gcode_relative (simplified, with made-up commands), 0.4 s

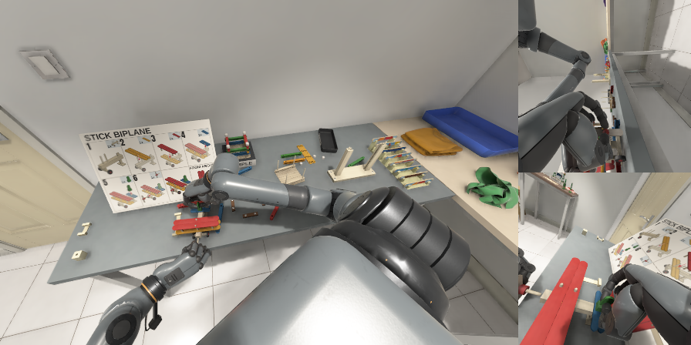R 496 -80 60, -3 13 -99, 74 67 7, 0, tips 16 38 107, 24 52 109, 6 45 63, -14 43 57. L 380 -13 38, 67 -53 -51, 44 85 -30, 1, tips 17 -32 108, 25 -55 110, 6 -45 63, -14 -43 57. Base. Camera 109 -49 609, 52 -41 -75, -62 -78 0

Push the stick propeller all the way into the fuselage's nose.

T1 G91 G1 X0.0 Y0.0 Z0.0 A0.0 B0.0 C0.0 S0.1
T2 G91 G1 X2.5 Y-2.1 Z-1.4 A-0.1 B0.5 C0.5 S0.0
